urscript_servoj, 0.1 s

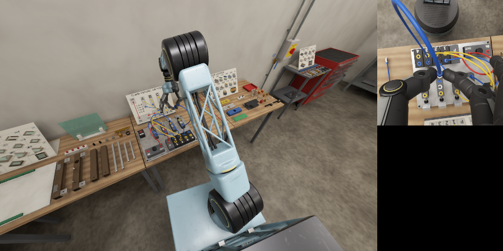R joints -13 40 -12 80 8 83 -92, 722 71 1235, -38 -1 -92, -2 100 0, 6, tips 0 -16 175, 30 94 176, 0 13 177, -30 94 176. Torso joints 686. Base. Head -17 49. Camera 15 181 1835, 63 -20 -75, -30 -96 0
servoj([-0.2265, 0.6988, -0.2106, 1.4042, 0.1456, 1.4498, -1.5987])
rq_move(245)
set_thumb([0.000, -0.016, 0.175])
set_index([0.030, 0.094, 0.176])
set_middle([0.000, 0.013, 0.177])
set_ring([-0.030, 0.094, 0.176])
set_torso([0.686])
set_base([0.000, 0.000, 0.0000])
set_head([-0.3005, 0.8498])

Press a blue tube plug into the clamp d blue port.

servoj([-0.1671, 0.7591, -0.2396, 1.3317, 0.2924, 1.4989, -1.3699])
rq_move(255)
set_thumb([0.000, 0.005, 0.165])
set_middle([0.000, -0.020, 0.158])
set_base([0.000, 0.000, 0.0003])
set_head([-0.2982, 0.8501])
